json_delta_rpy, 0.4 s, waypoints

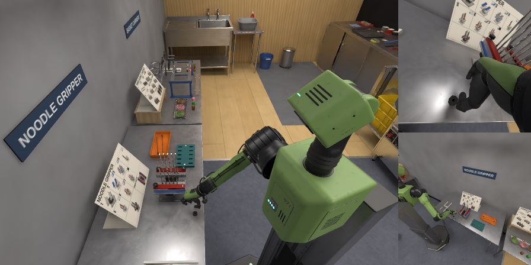R 260 -423 851, 5 12 -99, 77 -63 -4, 25, tips 17 19 107, 17 75 108, 7 43 74, -10 40 66. Base. Camera 437 226 1973, -26 -71 -65, -93 36 -2

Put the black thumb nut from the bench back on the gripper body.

{"arm": {"position": {"x": -17.6, "y": 16.1, "z": -42.5}, "rotation": {"roll": -10.1, "pitch": -1.3, "yaw": 24.2}, "thumb": {"thumb_x": -0.1, "thumb_y": -0.2, "thumb_z": 0.0}, "middle": {"middle_x": 0.0, "middle_y": 0.0, "middle_z": -0.3}, "ring": {"ring_x": 0.0, "ring_y": 0.0, "ring_z": -0.4}}}
